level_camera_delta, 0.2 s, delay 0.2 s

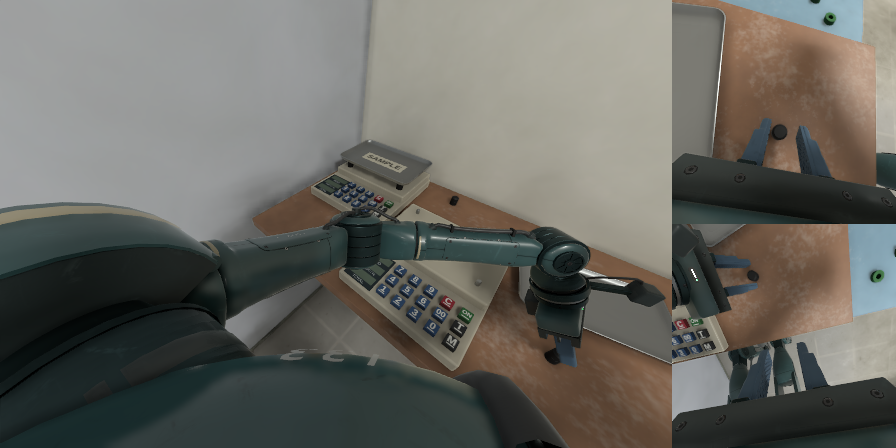R 373 282 13, 0 100 1, 72 0 -70, 34. L 417 438 133, 42 82 -40, -68 -1 -73, 34. Base. Camera 495, 0 70 72, 100 0 0

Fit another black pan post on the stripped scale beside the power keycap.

R500500500 L501506501500500500500
